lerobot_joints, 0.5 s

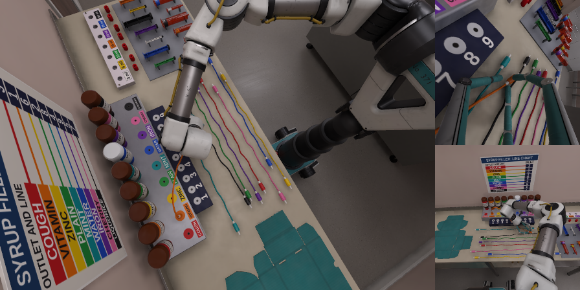R joints 92 34 -117 79 -106 100 36, 529 -347 16, -15 -65 -75, -96 -9 27, 24, tips 0 -19 199, 17 10 199, -13 9 198. Torso joints 389. Base. Camera 624 -16 784, -18 -20 -96, -88 48 7
{"j1.pos": 92.0, "j2.pos": 33.9, "j3.pos": -116.5, "j4.pos": 79.0, "j5.pos": -106.1, "j6.pos": 100.2, "j7.pos": 35.6, "grip.pos": 14, "thumb_x.pos": 0.0, "thumb_y.pos": -19.4, "thumb_z.pos": 199.3, "index_x.pos": 17.5, "index_y.pos": 9.8, "index_z.pos": 199.4, "middle_x.pos": -13.1, "middle_y.pos": 9.0, "middle_z.pos": 198.1, "t1.pos": 389.1, "forward.pos": 0.0, "left.pos": 0.0, "turn_left.pos": 0.0}

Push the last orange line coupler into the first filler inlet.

{"j1.pos": 91.6, "j2.pos": 34.1, "j3.pos": -117.1, "j4.pos": 78.5, "j5.pos": -105.9, "j6.pos": 101.0, "j7.pos": 35.4, "grip.pos": 19, "thumb_x.pos": 0.0, "thumb_y.pos": -22.6, "thumb_z.pos": 199.1, "index_x.pos": 18.1, "index_y.pos": 10.0, "index_z.pos": 199.5, "middle_x.pos": -22.5, "middle_y.pos": 12.3, "middle_z.pos": 200.0, "t1.pos": 388.9, "forward.pos": -0.1, "left.pos": 0.0, "turn_left.pos": 0.0}
